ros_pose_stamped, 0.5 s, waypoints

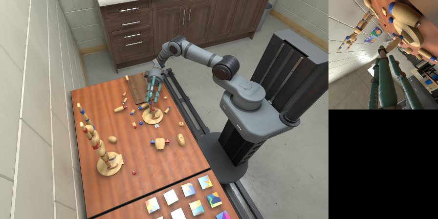R 480 -258 114, 49 87 -6, -6 -4 -100, 39. Base. Camera 668 411 920, -23 -56 -79, -93 37 0
pose: {position: {x: 0.4803, y: -0.2585, z: 0.1136}, orientation: {x: -0.702, y: 0.195, z: -0.163, w: 0.666}}
gripper: {position: 0.0391}
base: {forward: 0.0000, left: 0.0000, turn_left: 0.000}

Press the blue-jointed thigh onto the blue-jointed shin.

pose: {position: {x: 0.4757, y: -0.2726, z: 0.1303}, orientation: {x: -0.769, y: 0.256, z: -0.003, w: 0.586}}
